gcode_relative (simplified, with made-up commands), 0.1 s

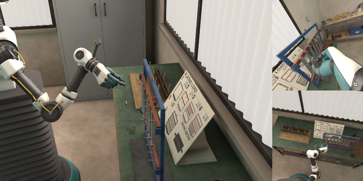R 500 -479 1106, 80 -25 -54, -29 -96 2, 8, tips 15 31 125, 15 64 125, 7 44 67, -10 41 60, -22 41 54. Base. Camera 155 -1526 1681, 32 81 -49, 92 -38 -3

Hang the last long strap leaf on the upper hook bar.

G91 G1 X0.0 Y0.0 Z0.0 A0.0 B0.0 C0.0 S0.0
M100 (base) -9.7 -14.5 0.0
